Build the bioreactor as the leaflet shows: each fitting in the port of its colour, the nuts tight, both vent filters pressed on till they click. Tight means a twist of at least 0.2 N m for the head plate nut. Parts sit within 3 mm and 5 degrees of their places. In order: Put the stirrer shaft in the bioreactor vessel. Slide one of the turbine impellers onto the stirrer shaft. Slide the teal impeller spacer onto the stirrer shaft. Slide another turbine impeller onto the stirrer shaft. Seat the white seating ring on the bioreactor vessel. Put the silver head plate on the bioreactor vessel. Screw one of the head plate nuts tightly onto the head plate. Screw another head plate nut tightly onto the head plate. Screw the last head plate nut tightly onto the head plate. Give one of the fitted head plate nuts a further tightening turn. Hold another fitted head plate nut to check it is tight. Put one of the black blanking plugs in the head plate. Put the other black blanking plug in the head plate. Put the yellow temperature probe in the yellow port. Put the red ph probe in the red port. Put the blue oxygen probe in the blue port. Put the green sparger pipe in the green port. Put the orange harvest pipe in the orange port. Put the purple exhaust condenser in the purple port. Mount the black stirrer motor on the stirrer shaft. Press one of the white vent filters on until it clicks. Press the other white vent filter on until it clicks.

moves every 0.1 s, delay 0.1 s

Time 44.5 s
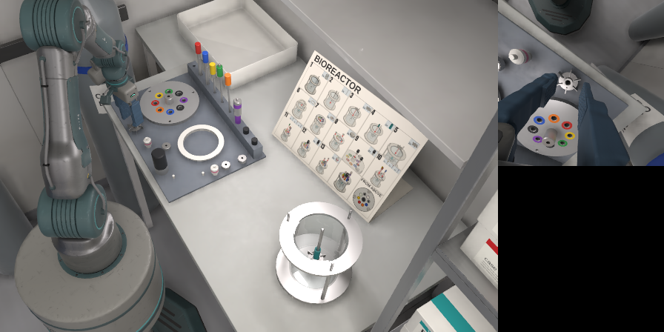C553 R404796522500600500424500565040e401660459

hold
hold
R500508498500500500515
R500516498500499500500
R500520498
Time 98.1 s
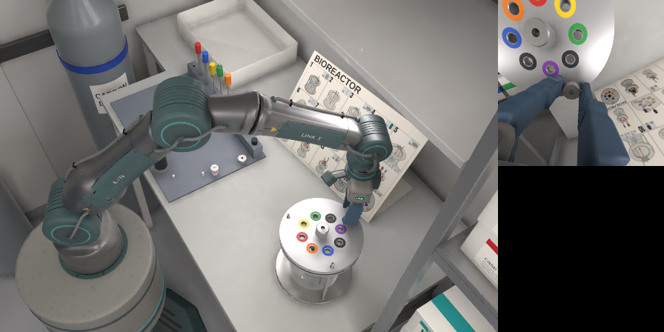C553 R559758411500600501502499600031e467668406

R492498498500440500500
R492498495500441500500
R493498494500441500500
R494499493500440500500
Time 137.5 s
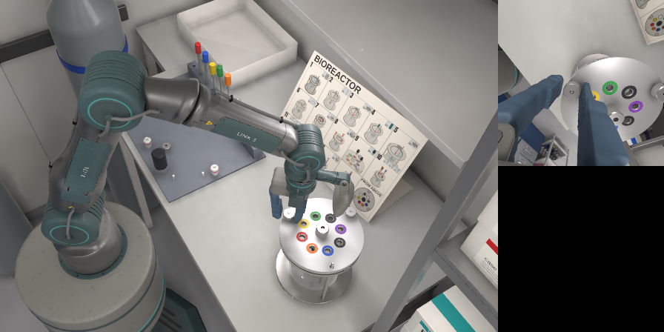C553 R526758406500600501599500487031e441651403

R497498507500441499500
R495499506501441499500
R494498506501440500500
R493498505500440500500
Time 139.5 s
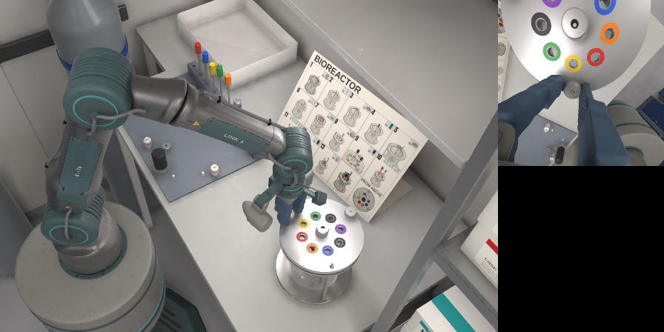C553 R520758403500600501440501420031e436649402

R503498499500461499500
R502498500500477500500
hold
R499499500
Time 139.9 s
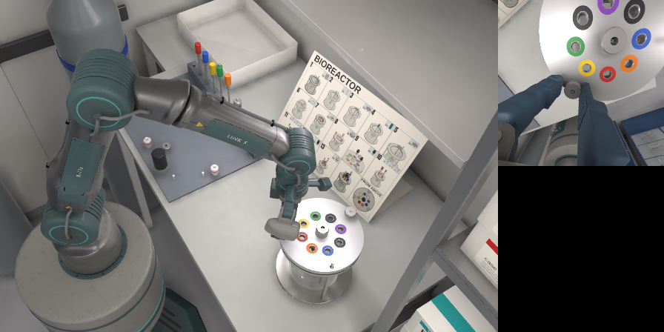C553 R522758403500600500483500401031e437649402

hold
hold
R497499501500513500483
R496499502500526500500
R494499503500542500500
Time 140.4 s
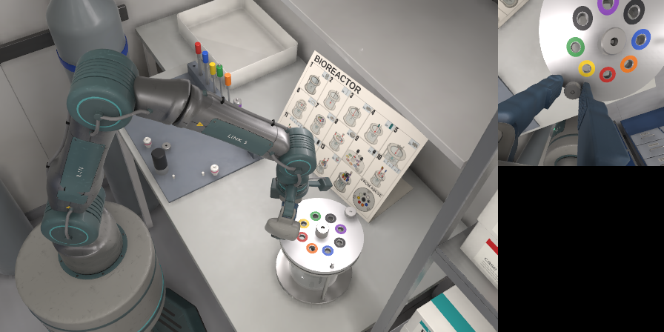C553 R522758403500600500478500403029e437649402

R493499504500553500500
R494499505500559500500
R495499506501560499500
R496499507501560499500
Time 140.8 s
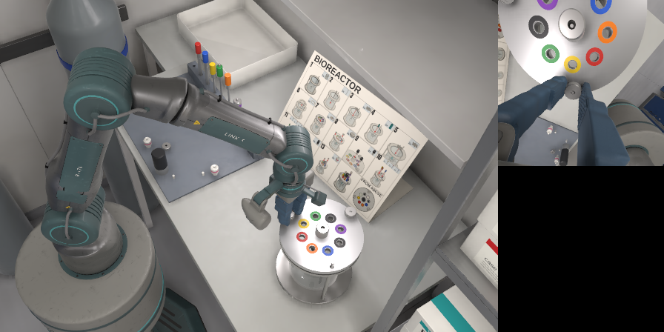C553 R520758404500600500422500438025e436649403

R497498507501560500500
R499498507500560500500
R500498507500560500500
R501498506501559500500
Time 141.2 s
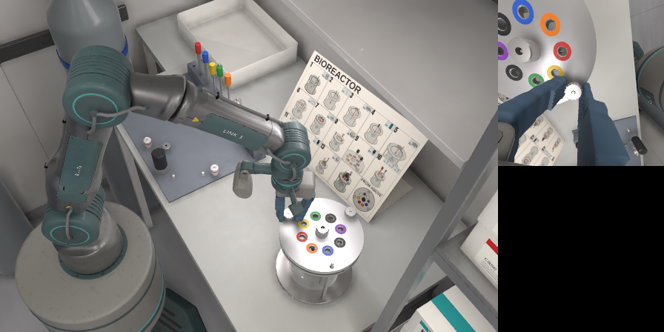C553 R519758407500600500402500517024e435649403

R502498506501559499500
R503498505501559499500
R504498504500560499500
R505498502500560499500
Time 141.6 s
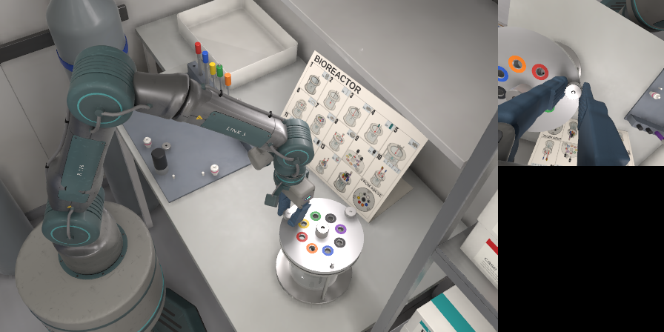C553 R521758409500600500447500585024e437649404

R505498501500560499500
R505498500500559499500
R505498498500559499500
R504498497500560499500
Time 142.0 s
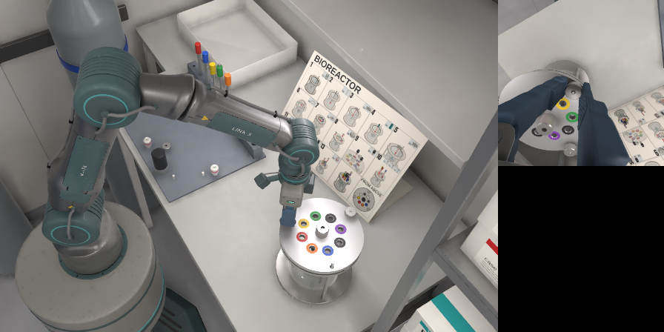C553 R523758409499600500527500596024e439650404

R504498496499560499500
R502498495499560499500
R501498494499560499500
R500498494499560500500
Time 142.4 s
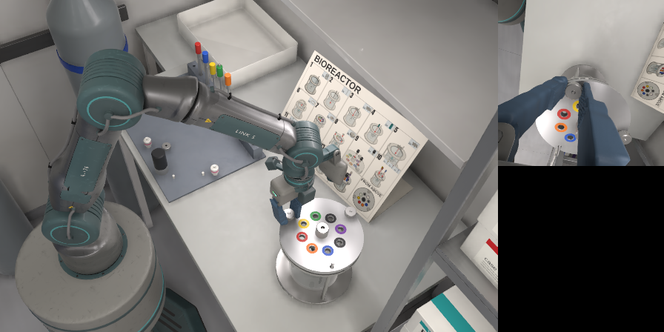C553 R525758407500600501590500544024e440651404

R499498494500560500500
R497498494500559500500
R496498494499559500500
R495498495499560500500
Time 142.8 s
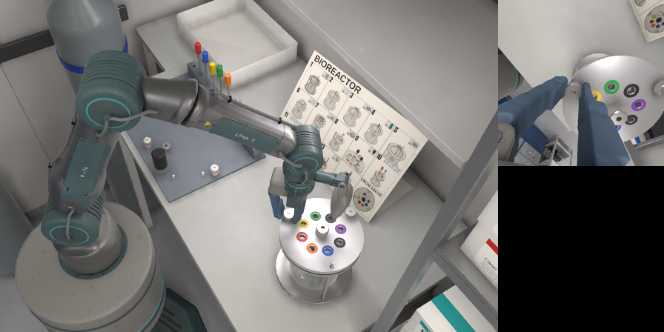C553 R525758405500600501593500463024e440651403

R494498496500558500500
R494498497500548500500
R495498498500534500500
R497498499500519500500
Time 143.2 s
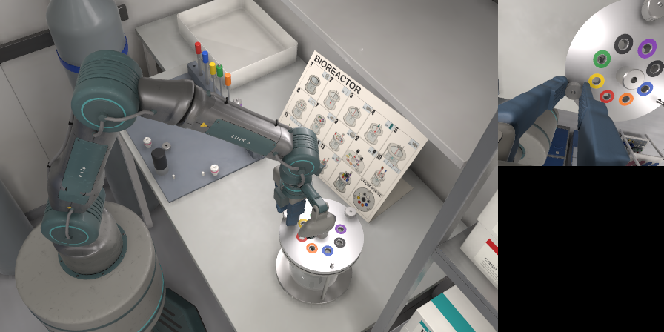C553 R524758403501600501540500408024e439650402

hold
hold
hold
R500498499500491500510
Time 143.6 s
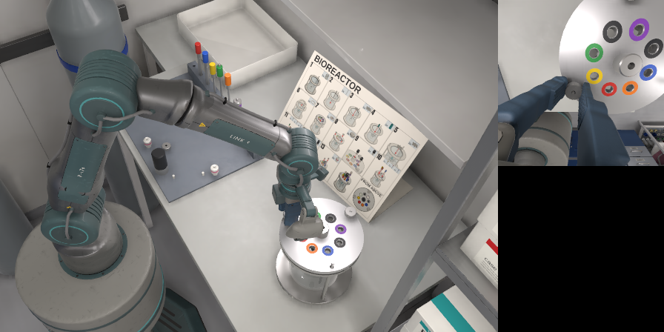C553 R523758403501600501524500403024e438650402

R501498499500481500507
R503498500500464500500
R504498502500450500500
R504498505500442500500
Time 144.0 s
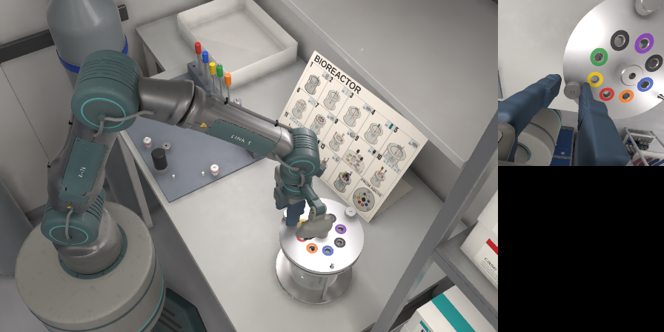C553 R524758403501600501548500413034e439650402

R502498506500440500500
R501499507500440500500
R500499507500440500500
R498499507500440500500
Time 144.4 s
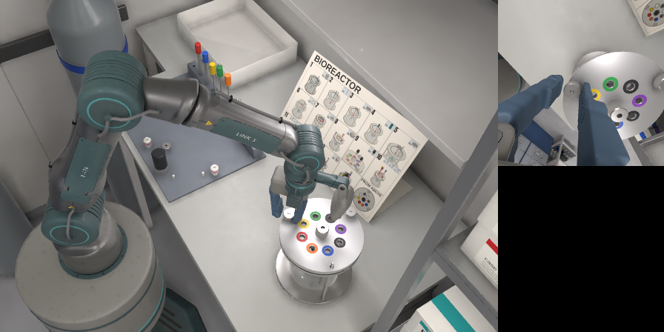C553 R526758405500600500597500476031e441651403

R497499507501440500500
R495498506501440500500
R494498506501440500500
R493498505500440499500
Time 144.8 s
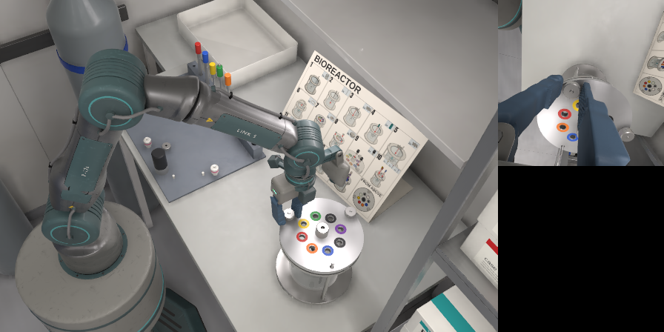C553 R525758408500600500582500557031e440651404

R492499504500441500500
R491499501500441500500
R491499500500440500500
R491498498500440500500
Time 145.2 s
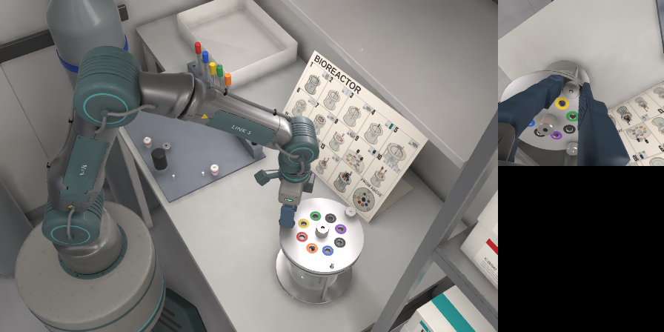C553 R523758410500600500513500599031e438650404

R491499497500440501500
R492499495500440501500
R493499494500440500500
R494498494500440500500
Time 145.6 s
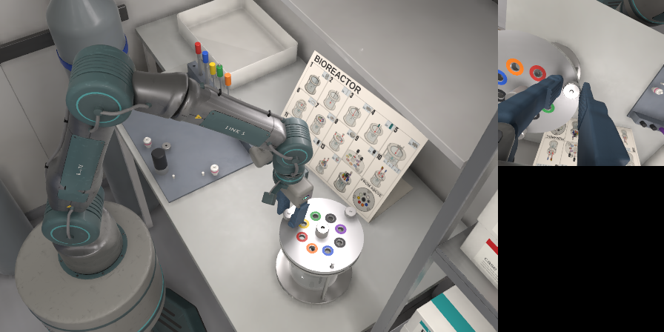C553 R520758409500600500435500576031e436649404

R495498493500441500500
R498499492500441500500
R499499492500440500500
R501499493500440500500
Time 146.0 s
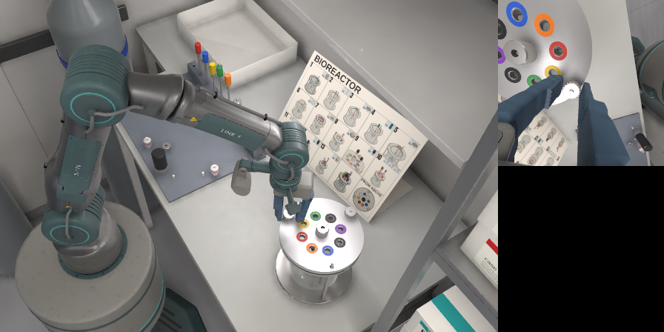C553 R519758406501600500400501502031e434648403

R502498493500440500500
R503499494499440500500
R504499495499442500500
R504499497500450500500
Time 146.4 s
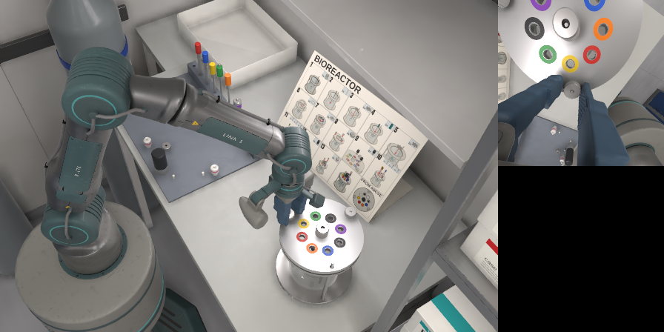C553 R520758403500600501432501427031e436649402

R504498498500461500500
R502498499500477499500
hold
R498499500
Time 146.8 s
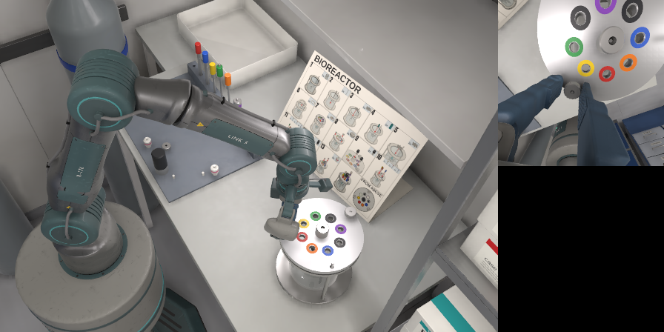C553 R522758403500600500482500402031e437649402

hold
hold
R497498501500512500483
R496498502500526500500
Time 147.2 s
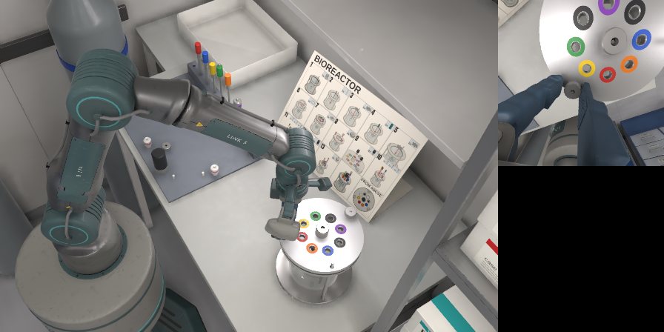C553 R522758403500600500483500402031e437649402

R494498503500542500500
R494499504500553500500
R494499505501559500500
R495498506501560500500
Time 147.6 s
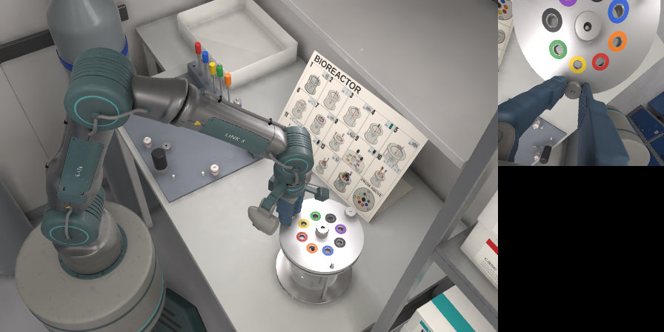C553 R520758404500600500436500423025e436649402

R496498507500560500500
R498498507500559500500
R499498507501559499500
R500498507501559499500
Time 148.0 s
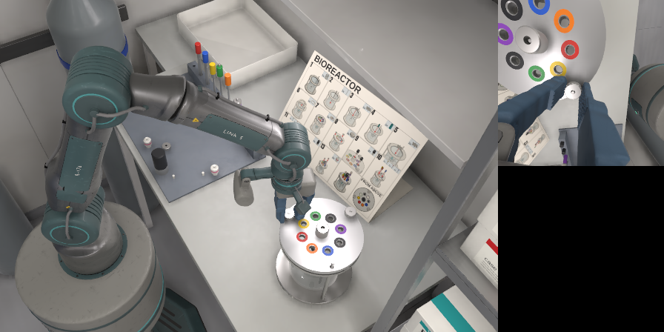C553 R519758406500600499400500497025e435649403

R502498506501560499500
R503498505500560499500
R504498504500559499500
R505498503500559499500
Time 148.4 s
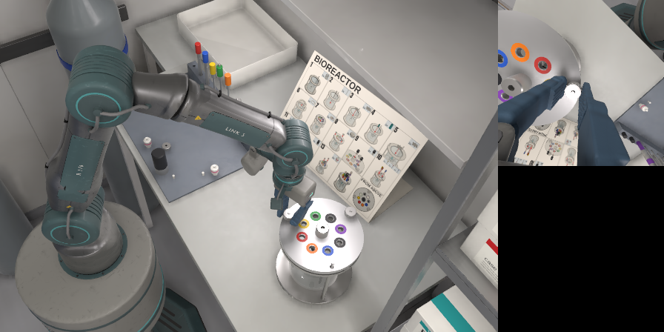C553 R520758408499600500431500572025e436649404

R505498502500560499500
R505498501500560499500
R505498499500559499500
R505498498499559499500
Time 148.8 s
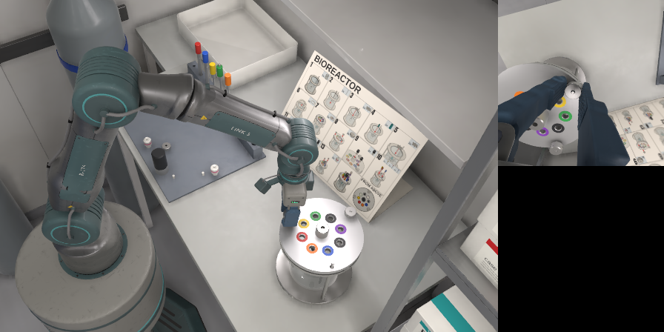C553 R523758409499600501507500600025e438650404

R504498496499560499500
R503498495499560499500
R502498494499560499500
R501498494499559500500
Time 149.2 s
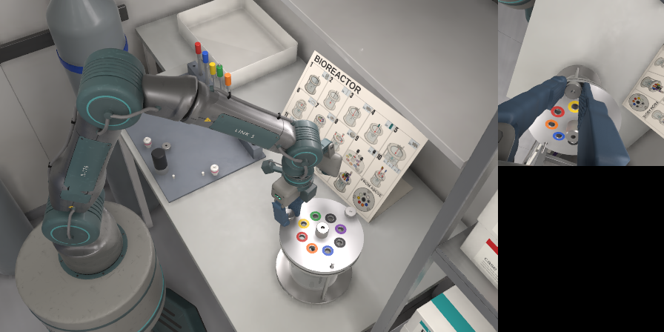C553 R525758408500600501579500562025e440651404

R499498494499559500500
R498498494499560500500
R497498494500560500500
R495498494500560500500
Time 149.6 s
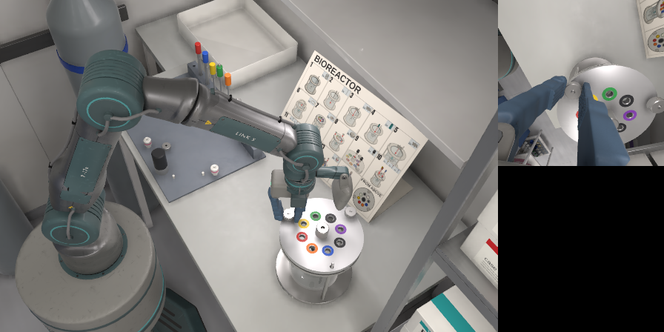C553 R526758406500600501599500483025e440651403

R494498495500559500500
R493498496499557501500
R494498497500548501500
R495498499500535501500
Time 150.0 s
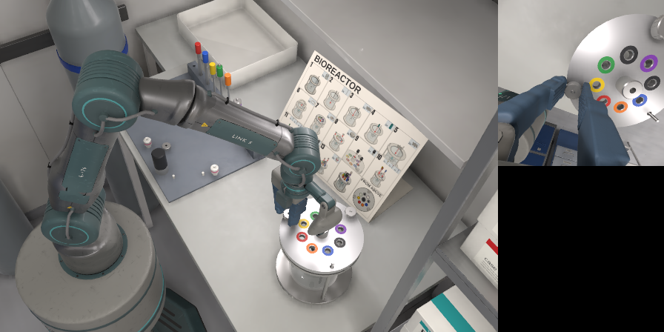C553 R524758403501600501554500416025e439650402

R496498500500519500500
hold
hold
hold
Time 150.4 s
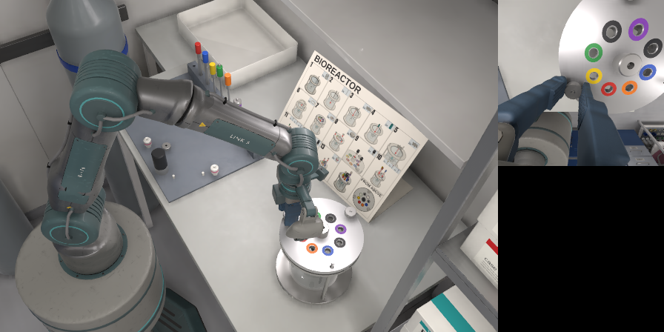C553 R523758403501600500524500403025e438650402

R500498500500491500510
R501498499500480500505
R503498501500463500500
R504498503500449500500
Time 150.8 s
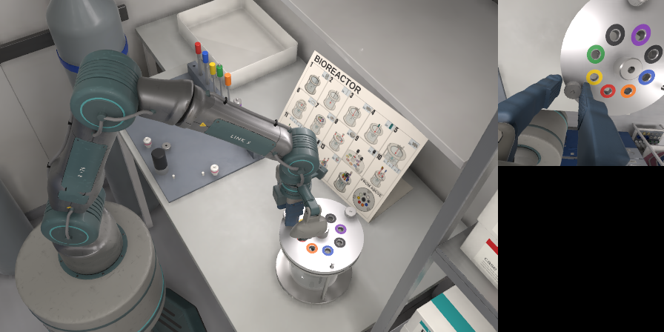C553 R524758403501600500536500407035e438650402

R504499505500442500500
R503499505500440500500
R501499506500440500500
R500498507500440500500
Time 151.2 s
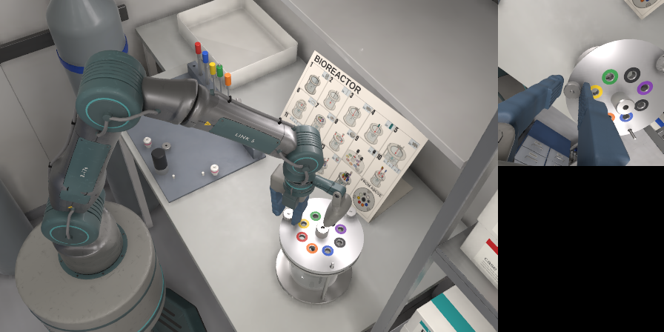C553 R526758405500600500590500457030e440651403

R498498508501440500500
R497498507501440500500
R495499506500440500500
R494499506500441500500
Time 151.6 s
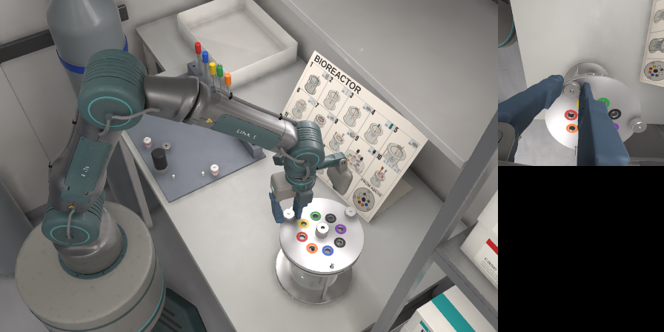C553 R526758408500600501592500538030e440651404

R493499505500441500500
R492498503500440500500
R491498501500440500500
R491498500501440500500
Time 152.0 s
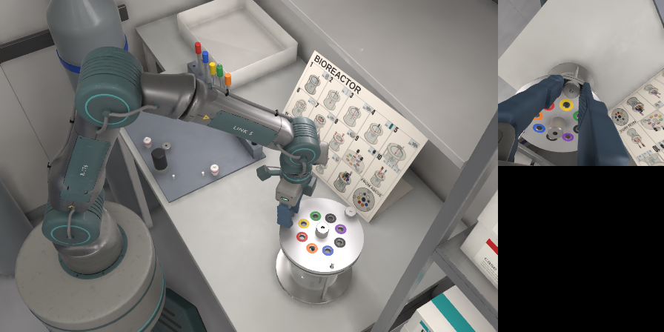C553 R524758410500600500533500594030e439650404

R491499498500440501500
R491499497500440500500
R492499496500440500500
R493498494500441500500
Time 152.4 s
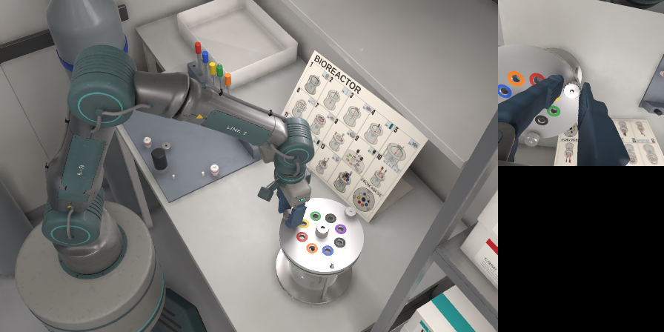C553 R521758409500600500452500588030e436649404

R495499493500441501500
R496499493500440500500
R498499493500440500500
R498499492500440500500
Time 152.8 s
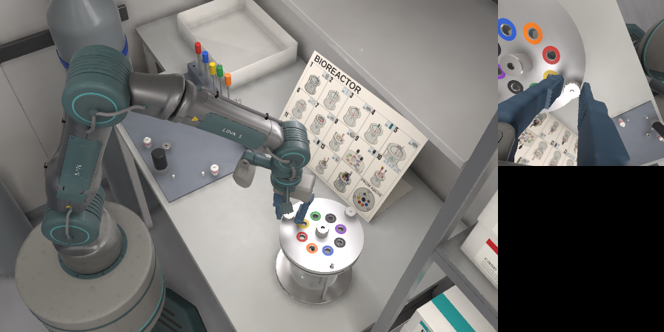C553 R519758407500600501403500523030e435649403

R500499492499440500500
R502499493500440500500
R504498494500440500500
R504498495500442500500
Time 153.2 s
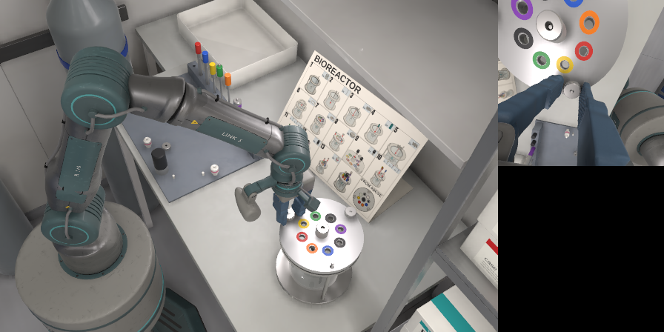C553 R519758404500600501418500443030e435649402

R504499497500450499500
R503499499500461499500
R502498500500477499500
R500498500
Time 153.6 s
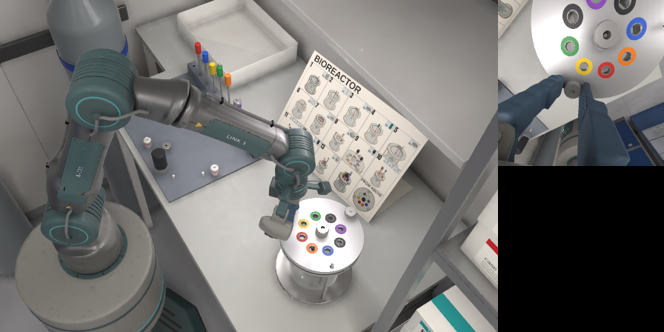C553 R522758403500600501475501403030e437649402

hold
hold
R497499501500513500484
R496499502500526500500
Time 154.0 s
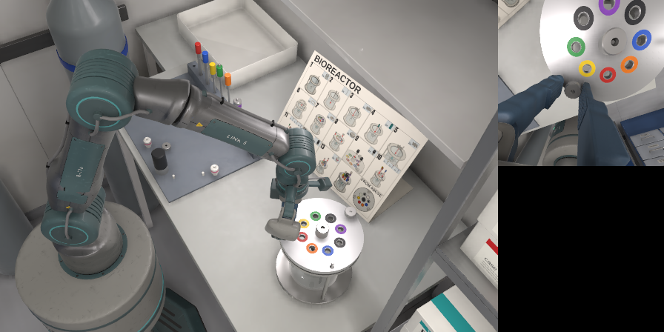C553 R522758403501600501483501401030e437649402

R494499503500542500500
R493498504500553500500
R494498505500559500500
R495498506501560500500
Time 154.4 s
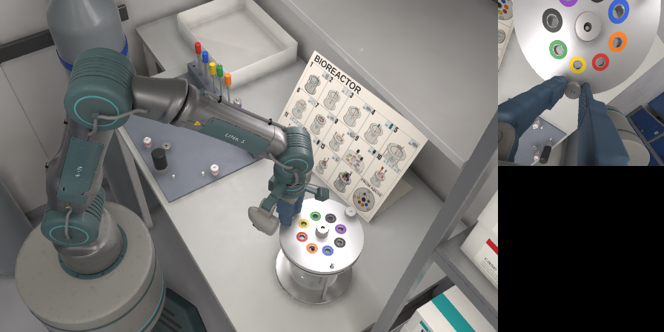C553 R520758403500600500436500423025e436649402

R496498507501560500500
R497498507501561500500
R499498507501561499500
R500498507500560499500
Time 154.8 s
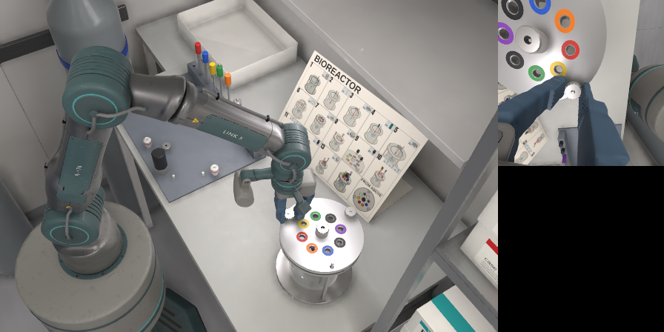C553 R519758406500600500400500496025e435649403

R502498506500559499500
R503498506500559499500
R504498505500560499500
R505498503500560499500
